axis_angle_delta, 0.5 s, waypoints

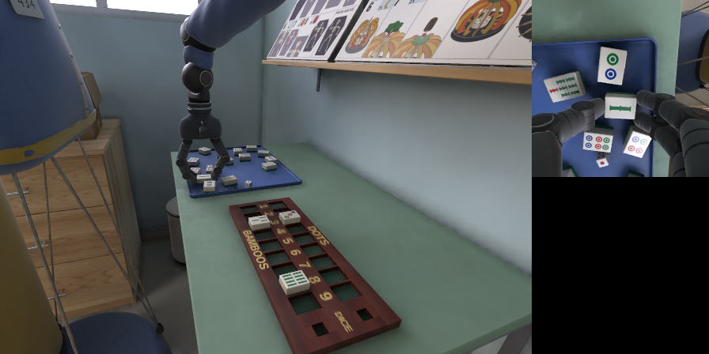R 430 77 831, 0 0 -100, -100 3 0, 36, tips 0 -30 177, 15 29 178, -15 29 178. Camera 406 -655 1141, 25 88 -40, 96 -26 3

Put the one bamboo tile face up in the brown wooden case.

position: 0.7 -1.2 3.5; rotation: -0.46 -0.59 0.66 0.6; gripper: 2.2; thumb: 0.0 0.7 -0.2; index: 0.0 -0.5 -0.2; middle: 0.0 -0.5 -0.2
